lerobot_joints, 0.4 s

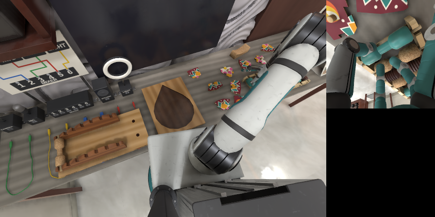R joints 51 47 87 -4 42 30, 444 -485 97, 2 -9 -100, 21 -97 9, 36, tips 0 -26 147, 112 -37 130, 15 21 147, -16 21 147, -111 -36 131. Torso joints 679. Base. Camera 2 181 843, 43 -7 -90, -16 -99 0
{"j1.pos": 50.9, "j2.pos": 46.9, "j3.pos": 87.3, "j4.pos": -3.6, "j5.pos": 41.6, "j6.pos": 29.8, "grip.pos": 23, "thumb_x.pos": 0.0, "thumb_y.pos": -25.7, "thumb_z.pos": 146.6, "index_x.pos": 112.3, "index_y.pos": -36.6, "index_z.pos": 129.7, "middle_x.pos": 15.4, "middle_y.pos": 21.0, "middle_z.pos": 146.5, "ring_x.pos": -15.6, "ring_y.pos": 21.1, "ring_z.pos": 147.1, "little_x.pos": -110.7, "little_y.pos": -35.7, "little_z.pos": 131.3, "t1.pos": 679.1, "forward.pos": 0.0, "left.pos": 0.0, "turn_left.pos": 0.0}

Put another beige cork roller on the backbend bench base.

{"j1.pos": 50.8, "j2.pos": 46.7, "j3.pos": 87.5, "j4.pos": -3.6, "j5.pos": 41.5, "j6.pos": 29.9, "grip.pos": 23, "thumb_x.pos": 0.0, "thumb_y.pos": -26.2, "thumb_z.pos": 146.6, "index_x.pos": 113.7, "index_y.pos": -37.1, "index_z.pos": 129.1, "middle_x.pos": 15.5, "middle_y.pos": 21.3, "middle_z.pos": 146.8, "ring_x.pos": -15.9, "ring_y.pos": 21.7, "ring_z.pos": 147.0, "little_x.pos": -113.9, "little_y.pos": -36.7, "little_z.pos": 127.9, "t1.pos": 679.1, "forward.pos": 15.3, "left.pos": -71.9, "turn_left.pos": 0.0}
